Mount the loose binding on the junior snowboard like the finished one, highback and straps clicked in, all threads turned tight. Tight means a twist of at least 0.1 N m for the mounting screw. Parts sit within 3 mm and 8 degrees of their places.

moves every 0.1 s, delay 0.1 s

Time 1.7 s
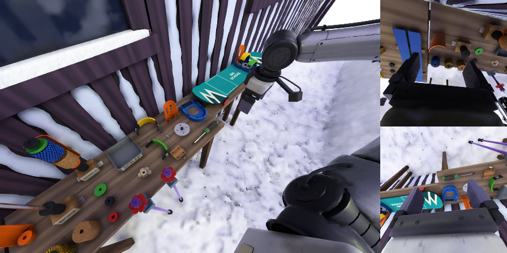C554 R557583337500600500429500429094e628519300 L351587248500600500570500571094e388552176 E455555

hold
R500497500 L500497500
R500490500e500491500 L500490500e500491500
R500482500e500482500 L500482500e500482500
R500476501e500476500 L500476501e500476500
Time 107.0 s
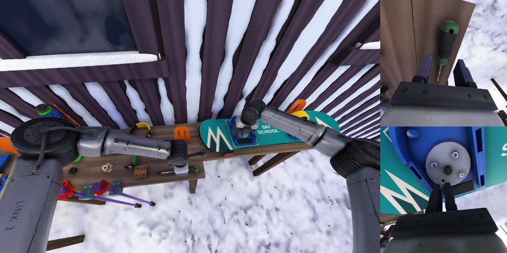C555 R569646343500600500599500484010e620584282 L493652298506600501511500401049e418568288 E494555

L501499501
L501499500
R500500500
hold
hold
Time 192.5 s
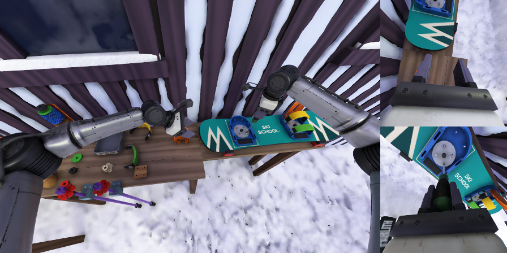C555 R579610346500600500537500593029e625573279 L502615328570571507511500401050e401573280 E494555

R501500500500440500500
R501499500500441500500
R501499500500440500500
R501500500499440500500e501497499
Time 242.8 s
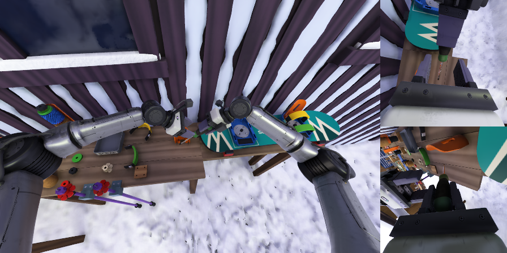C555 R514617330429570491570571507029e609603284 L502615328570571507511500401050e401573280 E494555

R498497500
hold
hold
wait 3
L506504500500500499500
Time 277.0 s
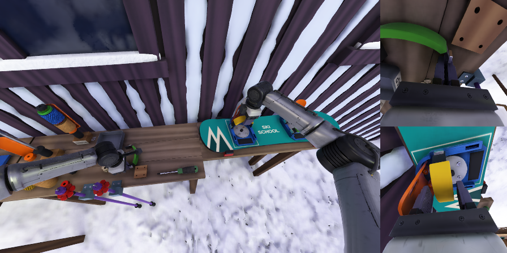C555 R574633357500600500510500401052e614586286 L420662302500600500526500403004e370574253 E494555

R497484498500497501500e501498500 L501480500500500499500e497488496
R491477497500493503500e502489501 L502470502501500498500
R481471493501484508500 L506460502501501495500
R472467488502476512500 L511452502501502491500
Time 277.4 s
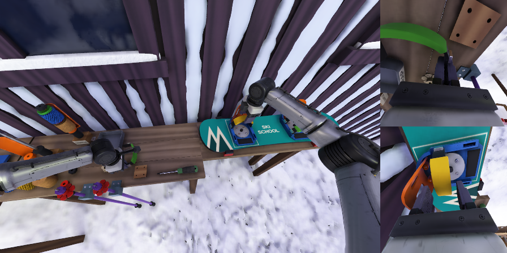C555 R572627356498600500515500401052e615584286 L420655302502600500526500403004e368569251 E494555

R465471484503472514500 L517450502501503488500
R461475483505471515500 L521451503502503486500
R459482482507471515500 L528458505502503486500e499489497
R459488481509471515500 L537468506502503485500e505492507
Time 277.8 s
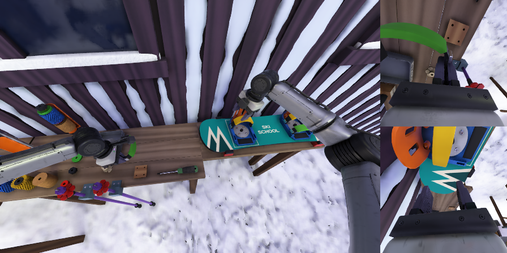C555 R559615350480598500549511413052e616582285 L427635303517599502522498403004e365564246 E494555

R457494481511472515500 L548480508502503485500e510498516
R457498481513473516500 L554491509503503485500e514503522
R455500480513473516500 L559497509503503485500
R456498480514473516500 L561497510503503484500
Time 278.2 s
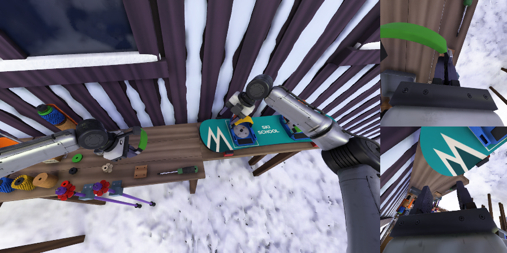C555 R541612342459591503574535443052e616586284 L445626306537593504518497402004e369563251 E494555

R456498480513473516500 L560499510503502484500
R456498480513473516500 L560499511504502485500e523513527
R458500481512475515500e492513502 L560499510504502486500e527513528
R460502482512477513500e484516505 L560498510504503486500e529515528
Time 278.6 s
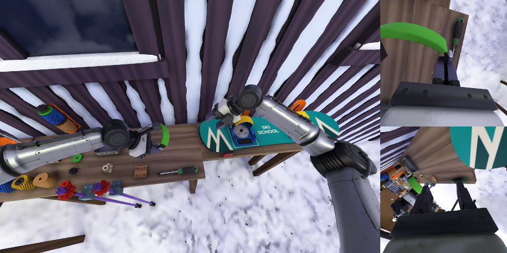C555 R523612334439579499578560482052e613594285 L470625310556582506513498401004e378568263 E494555

R470505488508485508500 L555504509503502488500e528517524
R478510493503493504500 L548510508502501491500e530516523
R489509498 L534515505501500495500
L522515503
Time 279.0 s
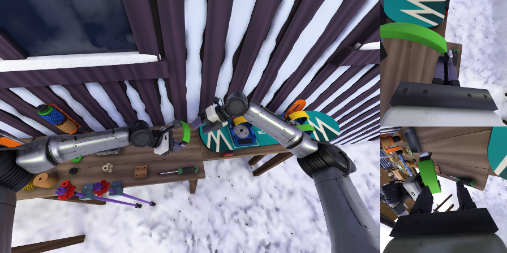C555 R509613329430571493571570507052e607599286 L493626313569572507510499401004e390574273 E494555

L510510501
hold
hold
L499500501
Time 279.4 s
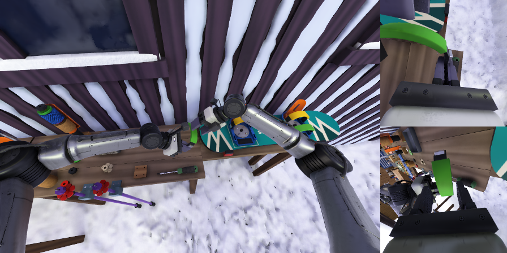C555 R508614329430571492571570507052e606600287 L499630314571571507510500401004e395577276 E494555

hold
hold
hold
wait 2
R496506500501501501500
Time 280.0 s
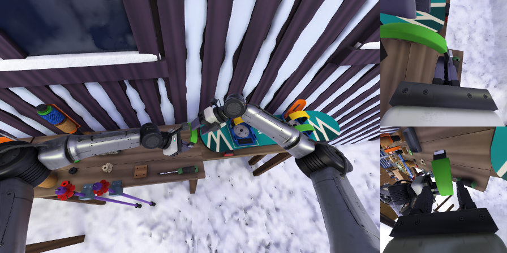C555 R508614329430571492571570507052e606599287 L498630314570571507510500401004e395577276 E494555

R493511501
R490513500
R489511500
R491508499
